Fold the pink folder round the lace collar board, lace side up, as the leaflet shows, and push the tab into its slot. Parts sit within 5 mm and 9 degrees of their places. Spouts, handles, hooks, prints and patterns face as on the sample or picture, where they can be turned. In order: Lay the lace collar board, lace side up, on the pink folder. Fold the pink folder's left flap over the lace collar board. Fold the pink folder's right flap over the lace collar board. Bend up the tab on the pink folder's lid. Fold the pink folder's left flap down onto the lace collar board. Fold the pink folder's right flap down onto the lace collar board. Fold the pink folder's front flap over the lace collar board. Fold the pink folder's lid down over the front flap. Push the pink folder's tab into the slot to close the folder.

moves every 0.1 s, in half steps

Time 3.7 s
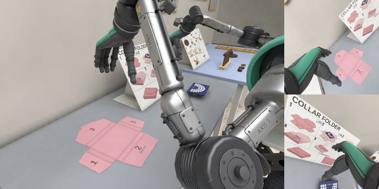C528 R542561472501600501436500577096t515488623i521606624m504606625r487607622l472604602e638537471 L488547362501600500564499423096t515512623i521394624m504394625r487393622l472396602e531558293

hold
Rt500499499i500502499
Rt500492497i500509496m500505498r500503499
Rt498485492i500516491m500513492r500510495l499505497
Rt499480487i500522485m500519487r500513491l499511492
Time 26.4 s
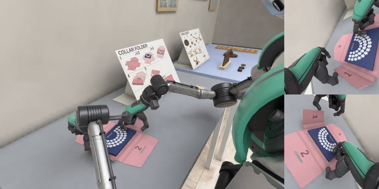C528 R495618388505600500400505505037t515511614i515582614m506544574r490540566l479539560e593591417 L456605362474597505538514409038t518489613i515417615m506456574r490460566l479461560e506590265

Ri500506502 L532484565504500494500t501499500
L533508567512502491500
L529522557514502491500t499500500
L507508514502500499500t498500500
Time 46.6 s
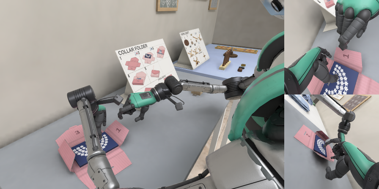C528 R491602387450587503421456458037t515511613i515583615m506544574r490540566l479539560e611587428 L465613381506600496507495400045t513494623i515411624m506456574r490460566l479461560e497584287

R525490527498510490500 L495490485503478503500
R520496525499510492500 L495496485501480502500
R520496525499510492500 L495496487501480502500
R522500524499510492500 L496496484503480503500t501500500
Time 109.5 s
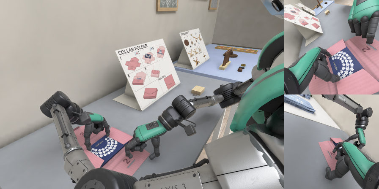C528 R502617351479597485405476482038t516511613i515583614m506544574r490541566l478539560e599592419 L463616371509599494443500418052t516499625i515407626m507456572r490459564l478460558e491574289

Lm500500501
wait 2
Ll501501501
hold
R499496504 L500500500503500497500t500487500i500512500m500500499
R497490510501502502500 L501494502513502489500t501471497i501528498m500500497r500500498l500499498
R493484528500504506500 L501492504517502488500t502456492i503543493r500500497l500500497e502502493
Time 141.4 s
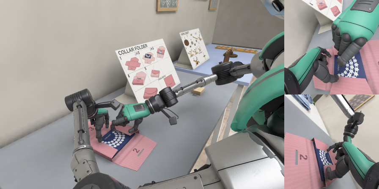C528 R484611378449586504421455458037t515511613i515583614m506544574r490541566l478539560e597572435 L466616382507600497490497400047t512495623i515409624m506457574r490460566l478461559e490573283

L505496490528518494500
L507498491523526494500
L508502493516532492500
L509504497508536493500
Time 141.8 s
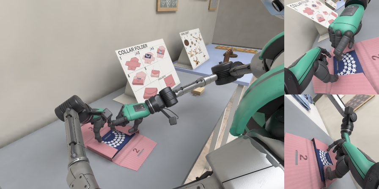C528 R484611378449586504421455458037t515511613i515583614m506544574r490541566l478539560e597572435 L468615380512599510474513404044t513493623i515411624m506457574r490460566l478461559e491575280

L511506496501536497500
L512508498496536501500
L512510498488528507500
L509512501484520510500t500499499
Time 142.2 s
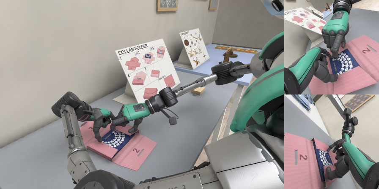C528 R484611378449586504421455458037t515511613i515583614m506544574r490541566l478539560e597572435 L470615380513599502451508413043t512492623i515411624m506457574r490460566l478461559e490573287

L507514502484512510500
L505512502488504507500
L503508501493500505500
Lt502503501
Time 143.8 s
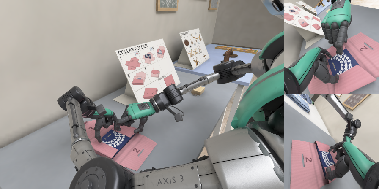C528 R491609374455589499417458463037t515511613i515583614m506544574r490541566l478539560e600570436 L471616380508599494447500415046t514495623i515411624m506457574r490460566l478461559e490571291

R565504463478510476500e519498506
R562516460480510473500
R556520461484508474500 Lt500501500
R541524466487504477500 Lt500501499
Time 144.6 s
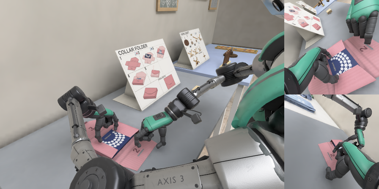C528 R509616362479597485406476478037t515511613i515583614m506544574r490541566l478539560e604573436 L471616380508600494447499415046t514495623i515411624m506457574r490460566l478461559e490571291

Lt501501500
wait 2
Lt498501500
Lt498500500
hold
Lt497499500i500497500
Lt498499500
R497506503 L500512500
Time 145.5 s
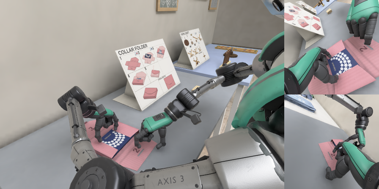C528 R509617362479597485406476477037t515511613i515583614m506544574r490541566l478539560e603573436 L471616380508599494447499415046t512495623i515411624m506457574r490460566l478461559e490571291

R495512504
R493512505 L500514500
R493506505
R491504505 Lt499499500
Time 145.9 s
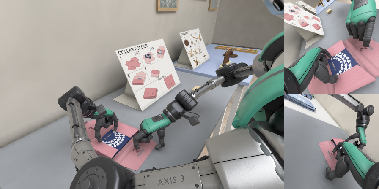C528 R508618363479597485406476477037t515511613i515583614m506544574r490541566l478539560e603574435 L471616380508600494447499415046t512494623i515411624m506457574r490460566l478461559e490571291

R489504506
R490502508
R490502508 Li501498500
Rt499499501
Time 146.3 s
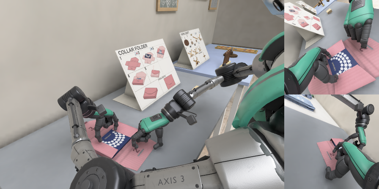C528 R507618364480597485405476477038t516511613i515583614m506544574r490541566l478539560e602574435 L471616380508600494447499415045t512494623i515410624m506457574r490460566l478461559e490571291

hold
hold
R497498503 Lt499500500
R497492503 Li500499500
R497478503503504508500t497501500
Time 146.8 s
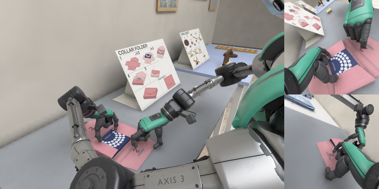C528 R506617364479597485405476478039t516509614i515583614m506544574r490541566l478539560e602573435 L471616380508600494447499415045t512494623i515410624m506457574r490460566l478461559e490571291

R498464505505508513500 Lt499501500
R491450510504512516500
R482442515501516515500e499494503
R472442523501522515500t497502499e489496500 Li501499501
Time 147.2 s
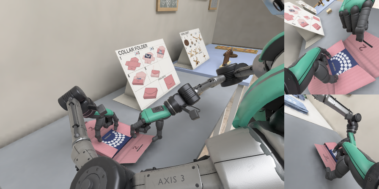C528 R505607366469594489407467485039t515510614i515583614m506544574r490541566l478539560e603573436 L471616380508600494447499415045t511494623i515411623m506457574r490460566l478461559e490571291

R462446531501528515500t498502499
R455452535497532514500t501500500
R450462539495534515500
R449478546495536515500 Lt500501501
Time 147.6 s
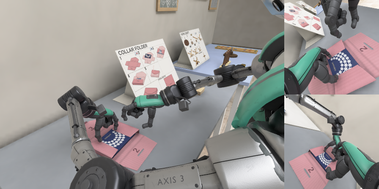C528 R495597373457590496410457507038t514511613i515583614m506544574r490541566l478539560e599575433 L471616380508600494447499415045t512494623i515411624m506457574r490460566l478461559e490571291

R451494552492536513500t501500500
R467518557491538512500e498524482
R484542557493538509500
R491550550492536507500 Li500499500
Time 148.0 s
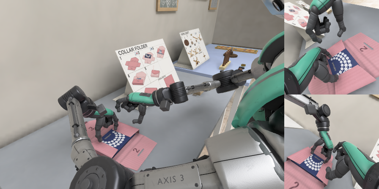C528 R488600385450586503419452534038t515511613i515583614m506544574r490541566l478539560e599581429 L471616380508600494447499415045t512494624i515411624m506457574r490460566l478461559e490571291

R489548540489536506500
R489540529486534503500
R491534522484532502500
R497524514484528502500 Lt499502499
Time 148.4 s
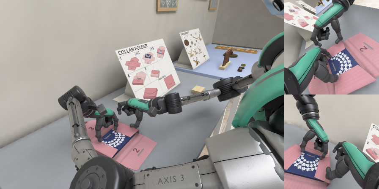C528 R486609392449586507432454557038t515511613i515583614m506544574r490541566l478539560e598588423 L471616380508600494447499415045t512494624i515411624m506457574r490460566l478461559e490571291

R502518510484522502500e495514485
R502514506485516501500
R501510504487512500500
R501506502
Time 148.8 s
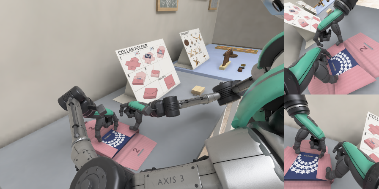C528 R486612394449586505441461571038t515511613i515583614m506544574r490541566l478539560e598590420 L471616380508600494447499415046t512495623i515411624m506457574r490460566l478461559e490571291

R501502502497502499500
Lt499502500
hold
hold
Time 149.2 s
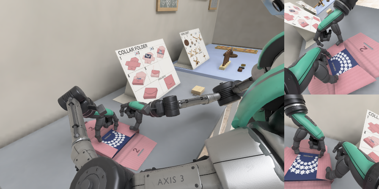C528 R486612394449586504441462572038t515511613i515583614m506544574r490541566l478539560e598591420 L471616380508600494447499415046t512495623i515411624m506457574r490460566l478461559e490571291

R501500496502496499500 Lt500501500
R503500490503488497500
R509500484504480494500
R511498479504472494500
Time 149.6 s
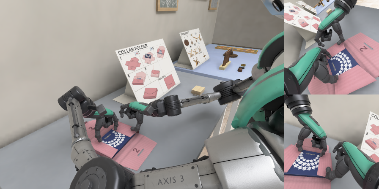C528 R487612391451587502435462566038t515511613i515583614m506544574r490541566l478539560e599590422 L471616380508600494447499415046t512495623i515411624m506457574r490460566l478461559e490571291

R514496474506468494500 Lt500500501
R515496471505466492500e512474528
R514498469505464492500
R515498471507464491500
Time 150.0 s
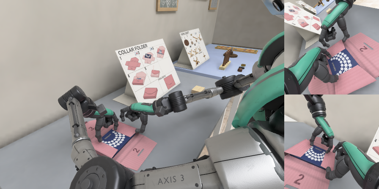C528 R491611385456590494419463546038t515511613i515583614m506544574r490541566l478539560e602585427 L471616380508600494447499415046t512495624i515411624m506457574r490460566l478461559e490571291

R514498469507464491500
R514496469505464492500 Li501498500
R515496471505464492500
R514496469505464492500
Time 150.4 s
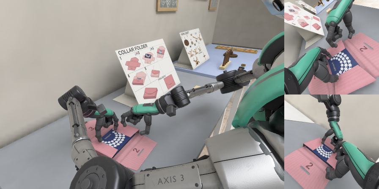C528 R495611378464593489408466520038t515511613i515583614m506544574r490541566l478539560e603580431 L471616380508600494447499415046t512494624i515411624m506457574r490460566l478461559e490571291

R513496470505466492500 Lt499501499
R514498469505466492500e488466519 Li500499500
R516498469507464491500
R519498470507466491500 Lt499502500
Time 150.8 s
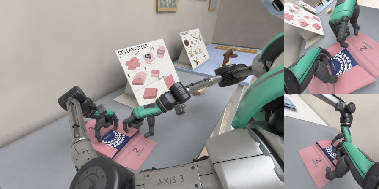C528 R499610371473595486404472494038t515511613i515583614m506544574r490541566l478539560e601573435 L471616380508600494447499415046t512495623i515410623m506457574r490460566l478461559e490571291

R528504466504472492500
R538514465502480495500
R540524469501488497500
R534530477
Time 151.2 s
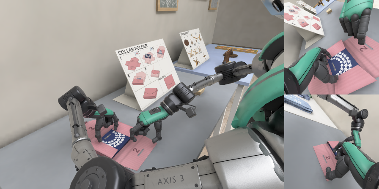C528 R506613364479596484405476478038t515511613i515583614m506544574r490541566l478539560e602572436 L471616380508600494447499415046t512495623i515411623m506457574r490460566l478461559e490571291

R521526486
R507520495
hold
R498504501 Li501499501
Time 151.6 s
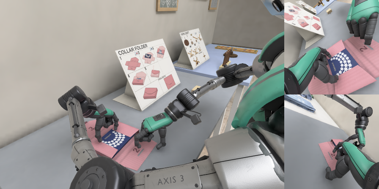C528 R509617362479596484406476478038t515511613i515583614m506544574r490541566l478539560e604575435 L471616380508600494447499415046t512495623i515411623m506457574r490460566l478461559e490571291

hold
Lt500501500
hold
hold
R497506503 Li500499500
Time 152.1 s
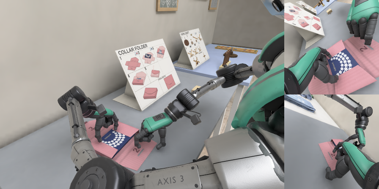C528 R509617362479596484405476478038t515511613i515583614m506544574r490541566l478539560e604575435 L471616380508600494447499415047t512495623i515411624m506457574r490460566l478461559e490572291

R494510506500498500500
R494510506 Lt500500501
R493506505
R493506505
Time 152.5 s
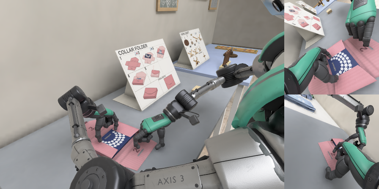C528 R508618363479596484406476477037t516511613i515583614m506544574r490541566l478539560e604575435 L471616380508600494447499415046t512495624i515411624m506457574r490460566l478461559e490571291

R489504506
R488504509
R490504508
R493504505t498499501
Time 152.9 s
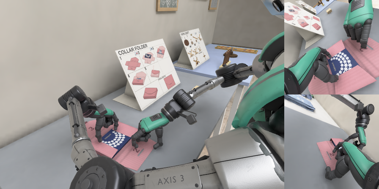C528 R507618364479597484406476477037t517511613i515583614m506544574r490541566l478539560e603574435 L471616380508600494447499415046t512495624i515411624m506457574r490460566l478461559e490571291

Lt500500499
hold
Rt497500500
R497504503
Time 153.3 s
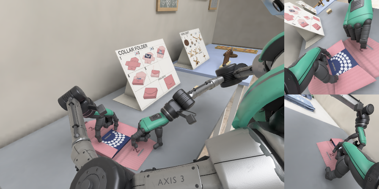C528 R506618364479597484406476477038t516510613i515583614m506544574r490541566l478539560e603574435 L471616380508600494447499415046t511495623i515410624m506457574r490460566l478461559e490571291

R497500503 Li501500500
R497492503t496501501 Lt500501500
R498476505503504508500 L499514498500500500500
R496462506505510513500e507496502
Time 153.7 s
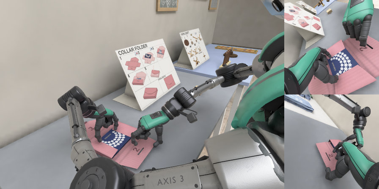C528 R506615365476596486406473479039t515509614i515583614m506544574r490541566l478539560e603574435 L471616380508600494447499415047t511495623i515410624m506457574r490460566l478461559e490572291

R491450510505512515500 L501514497
R482442515504514516500t498503499 Lt500500501
R472442523501522515500
R463446528498528513500
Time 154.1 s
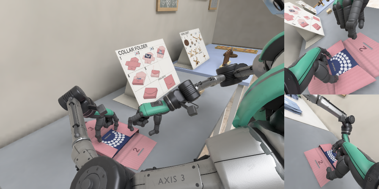C528 R502603369464593491407463492037t513512613i515583614m506544574r490541566l478539560e603574435 L471616380507600494447499415047t511496623i515411624m506457574r490460566l478461559e490571291

R457454533497532514500t501500500
R450462539497534514500t502499500 Li500500501
R447476547495536515500t502499500e475516484
R449494553492538513500
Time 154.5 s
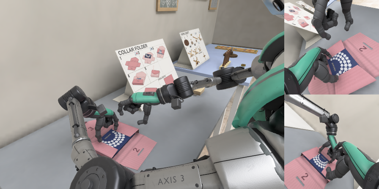C528 R491596378453588498413454517037t515511613i515583614m506544574r490541566l478539560e599577432 L471616380508600494447499415046t511495624i515411624m506457574r490460566l478461559e490571291

R467520555491538512500
R484542555493536509500
R491550550492536507500
R490548542489536506500
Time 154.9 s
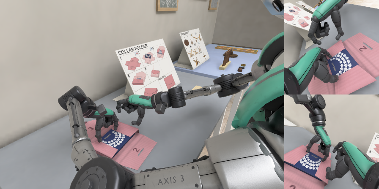C528 R487604389449586506424451542038t515511613i515583614m506544574r490541566l478539560e599584427 L471616380508600494447499415047t511496624i515411624m506457574r490460566l478461559e490572291

R490540531486534503500 Li500500499
R491534522484532502500e490522474
R497526514484528502500e490516478
R501518508484522502500 Lt500499500
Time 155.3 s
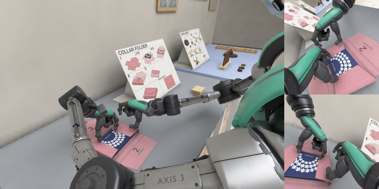C528 R486610393449586507436457564038t515511613i515583614m506544574r490541566l478539560e598589422 L471616380507600494447499416047t511496624i515411623m506457574r490460566l478461559e490571291

R502514506485518501500
R501510504487512500500
R501506502493506498500
Li500500501
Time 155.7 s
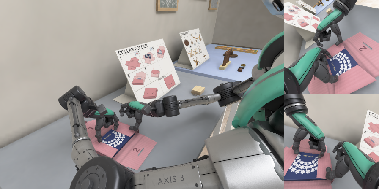C528 R486612394449586504441462572038t515511613i515583614m506544574r490541566l478539560e598591419 L471616380507600494447499416047t511496623i515411623m506457574r490460566l478461559e490571291

hold
hold
hold
R501500496502494499500
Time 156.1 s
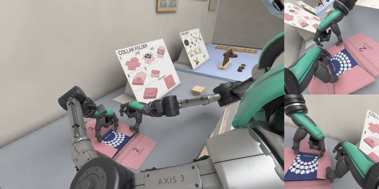C528 R486612394449586504441462571038t515511613i515583614m506544574r490541566l478539560e598591419 L471616380508600494447499416047t511496623i515411624m506457574r490460566l478461559e490571291

R505500490501488497500
R509498484502480495500
R511498477506472494500
R514498474508468493500
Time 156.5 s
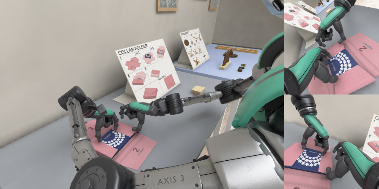C528 R489611389452588499429462559038t515511613i515583614m506544574r490541566l478539560e600589422 L471616380508600494447499416047t511496623i515411624m506457574r490460566l478461559e490571291

R515498471505464492500
R515496471505464492500e511472530 Lt500499500
R515496471505464492500
R514498469505464492500
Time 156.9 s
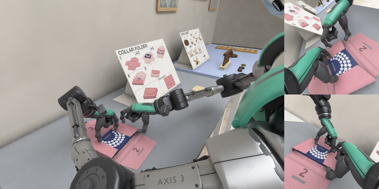C528 R492611383459591492414464536038t515511613i515583614m506544574r490541566l478539560e603584428 L471616380508600494447499415047t511496623i515411624m506457574r490460566l478461559e490571291

R514498469507464491500 Lt501498500
R513498472507464491500
R513496472505464492500
R515496471505464492500 Li501500500
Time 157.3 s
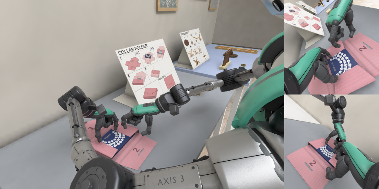C528 R496610376467594487406468510038t515511613i515583614m506544574r490541566l478539560e603579432 L471616380508600494447499416046t511495623i515410624m506457574r490460566l478461559e490571291

R514496469505464492500e490466519
R514498469505466492500e487464517
R517500470505466492500 Li500501500
R528506466506472494500
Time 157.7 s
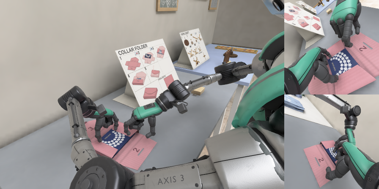C528 R500610369476596485405474484038t515511613i515583614m506544574r490541566l478539560e601572436 L471616380508600494447499415046t511495623i515410624m506457574r490460566l478461559e490571291

R538514465504478494500 Lt501498500
R542524468
R536530476499496498500 Lt501497500
R521526488 Li500502500
